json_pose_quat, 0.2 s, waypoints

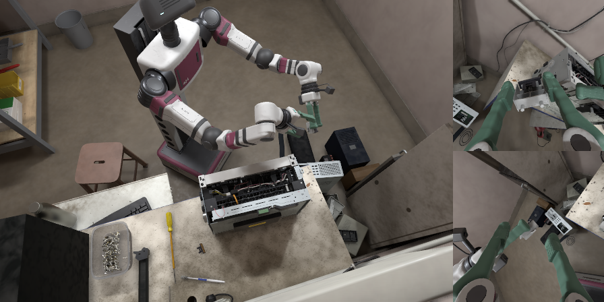R 639 -50 323, 57 49 -66, -31 -62 -72, 62. L 674 19 267, 57 -66 -49, -23 -70 68, 48. Camera 669 -622 1216, -23 36 -90, 87 48 -3
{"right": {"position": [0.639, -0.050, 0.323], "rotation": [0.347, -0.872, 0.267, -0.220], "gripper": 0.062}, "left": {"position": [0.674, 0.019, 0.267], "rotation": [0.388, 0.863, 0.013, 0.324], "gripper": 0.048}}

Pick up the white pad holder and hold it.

{"right": {"position": [0.631, -0.044, 0.319], "rotation": [0.333, -0.893, 0.188, -0.238]}, "left": {"position": [0.663, 0.024, 0.264], "rotation": [0.348, 0.845, -0.125, 0.386], "gripper": 0.038}}
